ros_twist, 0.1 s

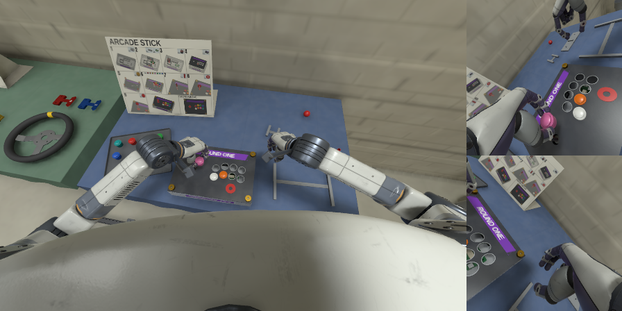R 416 -175 163, 0 0 -100, 99 15 0, 32, tips 15 23 124, 24 70 125, 6 71 125, -10 40 66, -21 39 59. L 414 112 144, 0 0 -100, -75 66 0, 27, tips 15 -25 124, 24 -66 126, 6 -67 125, -10 -43 56, -22 -42 51. Base. Head -3 62. Camera 114 -3 729, 47 -2 -88, -5 -100 0

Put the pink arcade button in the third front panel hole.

right_twist: {linear: {x: 0.000, y: 0.000, z: 0.000}, angular: {x: 0.00, y: 0.00, z: 0.00}}
right_gripper: {position: 0.032}
right_thumb: {thumb_x: 0.000, thumb_y: 0.000, thumb_z: 0.000}
right_index: {index_x: 0.000, index_y: 0.000, index_z: 0.000}
right_middle: {middle_x: 0.000, middle_y: 0.000, middle_z: 0.000}
right_ring: {ring_x: 0.000, ring_y: 0.000, ring_z: 0.000}
right_little: {little_x: 0.000, little_y: 0.000, little_z: 0.000}
left_twist: {linear: {x: -0.070, y: -0.225, z: 0.000}, angular: {x: 0.00, y: 0.00, z: 0.00}}
left_gripper: {position: 0.011}
left_thumb: {thumb_x: 0.000, thumb_y: 0.000, thumb_z: 0.000}
left_index: {index_x: 0.000, index_y: 0.000, index_z: 0.000}
left_middle: {middle_x: 0.000, middle_y: 0.000, middle_z: 0.000}
left_ring: {ring_x: 0.000, ring_y: 0.000, ring_z: 0.000}
left_little: {little_x: 0.000, little_y: 0.000, little_z: 0.000}
cmd_vel: {linear: {x: 0.000, y: 0.000}, angular: {z: 0.00}}
head: {pan: 0.00, tilt: 0.00}
